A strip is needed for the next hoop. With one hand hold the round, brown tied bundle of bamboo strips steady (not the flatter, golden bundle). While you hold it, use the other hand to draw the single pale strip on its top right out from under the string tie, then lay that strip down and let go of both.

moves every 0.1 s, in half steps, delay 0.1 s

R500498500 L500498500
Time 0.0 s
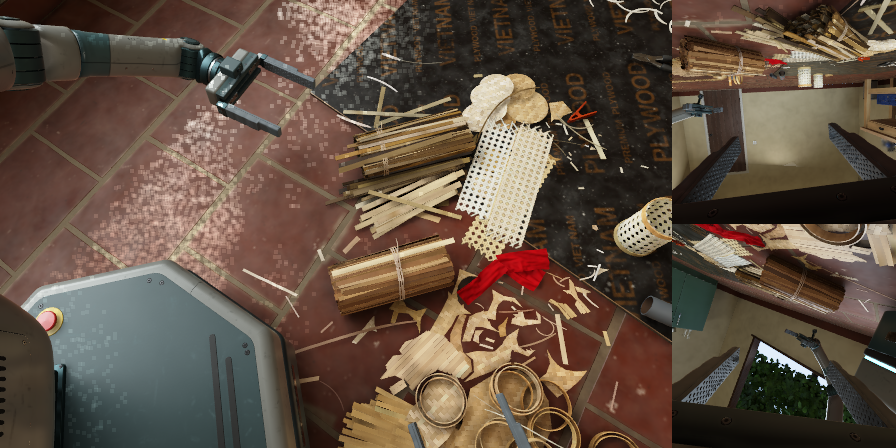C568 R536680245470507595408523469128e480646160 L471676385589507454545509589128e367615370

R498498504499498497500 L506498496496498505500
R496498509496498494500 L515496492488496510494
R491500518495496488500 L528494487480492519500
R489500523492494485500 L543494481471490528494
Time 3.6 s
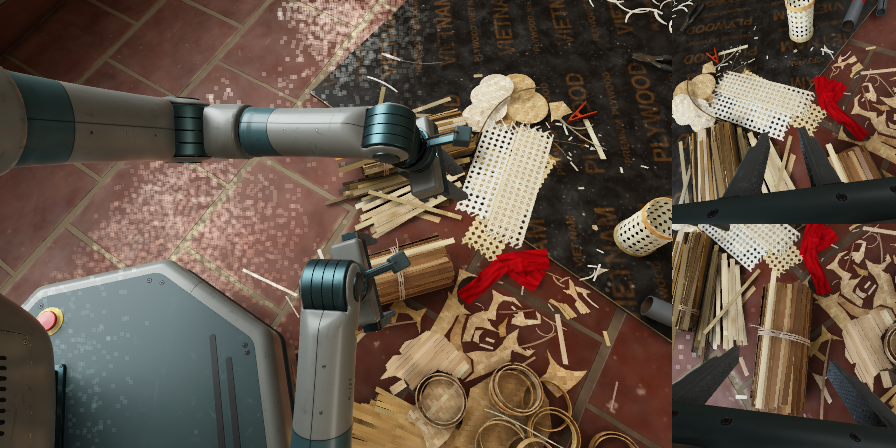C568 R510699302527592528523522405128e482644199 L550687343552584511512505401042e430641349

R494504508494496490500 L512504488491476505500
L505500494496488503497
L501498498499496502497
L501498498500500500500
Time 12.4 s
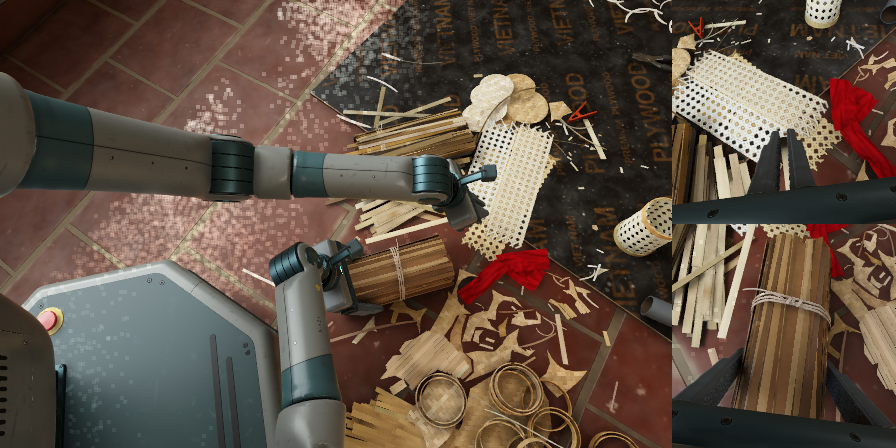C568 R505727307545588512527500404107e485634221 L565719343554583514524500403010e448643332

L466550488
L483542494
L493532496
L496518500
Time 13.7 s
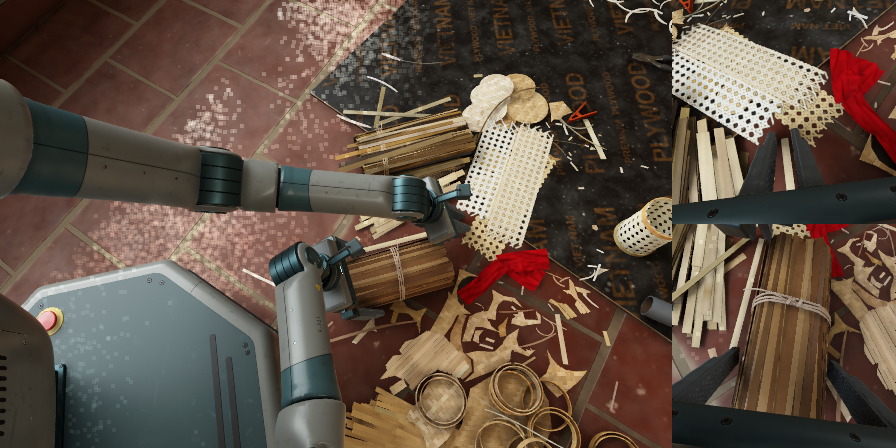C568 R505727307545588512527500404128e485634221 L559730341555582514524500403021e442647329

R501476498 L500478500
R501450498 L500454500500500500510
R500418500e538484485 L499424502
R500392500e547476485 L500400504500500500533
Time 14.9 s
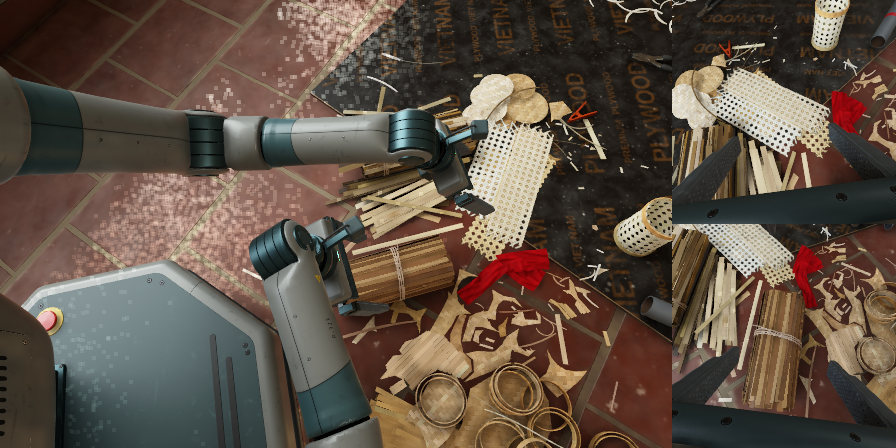C568 R506693303545588513527500404128e500627213 L559692350555582514524500403128e437642344

hold
hold
hold
hold
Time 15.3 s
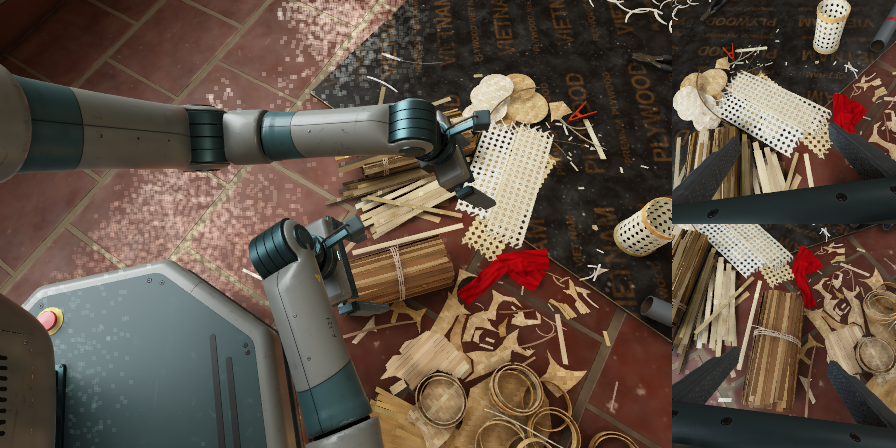C568 R506693303545588512527500404128e500627214 L559690352555582514524500403128e437641345

hold
hold
hold
hold
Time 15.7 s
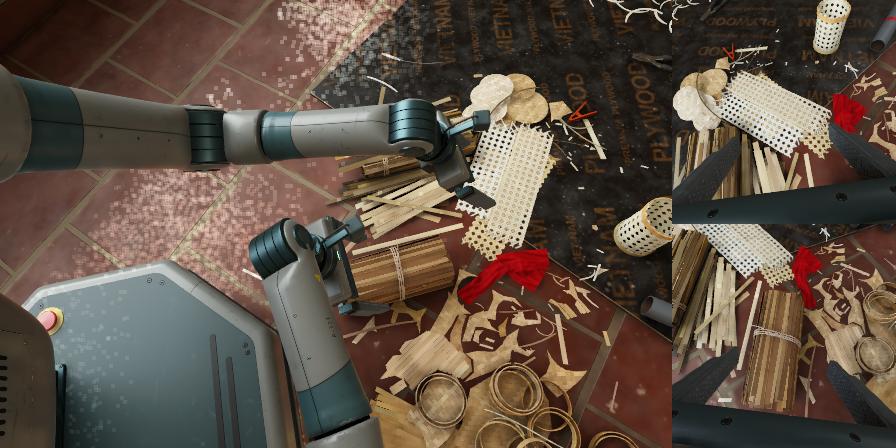C568 R506693303545588512527500404128e500627214 L559690352555582514524500403128e437641345

hold
hold
hold
hold
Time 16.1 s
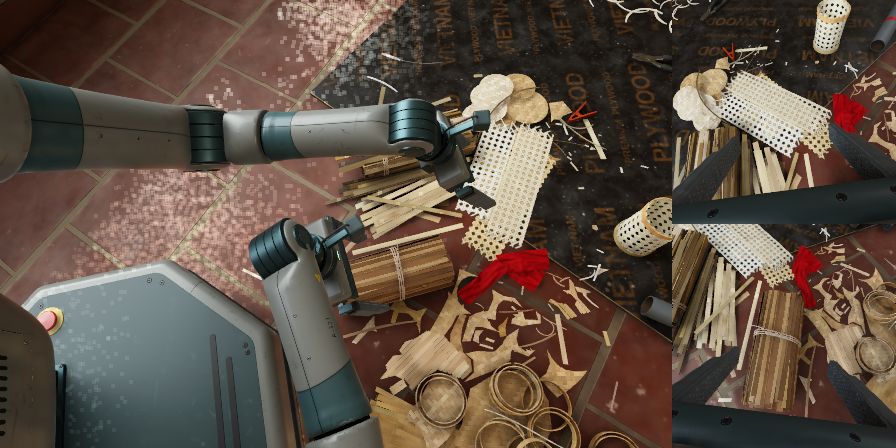C568 R506693303545588512527500404128e500627214 L559690352555582514524500403128e437641345

done
